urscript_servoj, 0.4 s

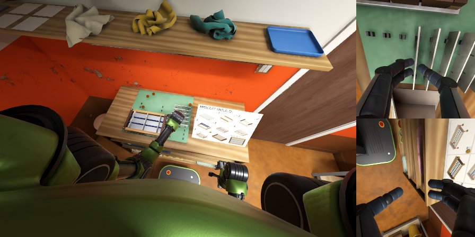R joints 1 -49 140 0 -109 -1, 186 -223 971, 38 0 -93, 93 -1 38, 45, tips 0 -32 130, 12 31 130, -12 30 130. L joints -22 -1 92 -17 -55 -153, 499 78 881, 0 0 -100, 100 -1 0, 8, tips 0 13 146, 12 -12 147, -12 -12 146. Torso joints 768. Base. Camera 94 11 1754, 45 8 -89, 18 -98 0
servoj([0.0190, -0.8493, 2.4459, -0.0049, -1.9053, -0.0129]) # right
rq_move(164) # right
set_thumb([0.000, -0.032, 0.130]) # right
set_index([0.012, 0.031, 0.130]) # right
set_middle([-0.012, 0.030, 0.130]) # right
servoj([-0.3885, -0.0131, 1.6057, -0.2991, -0.9522, -2.6712]) # left
rq_move(239) # left
set_thumb([0.000, 0.013, 0.146]) # left
set_index([0.012, -0.012, 0.147]) # left
set_middle([-0.012, -0.012, 0.146]) # left
set_torso([0.768])
set_base([0.000, 0.000, 0.0000])

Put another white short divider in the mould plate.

set_thumb([0.000, -0.032, 0.129]) # right
set_index([0.012, 0.030, 0.130]) # right
servoj([-0.3859, -0.0101, 1.5616, -0.3069, -0.9112, -2.6583]) # left
rq_move(240) # left
set_index([0.012, -0.011, 0.147]) # left
set_base([0.000, 0.000, -0.0001])
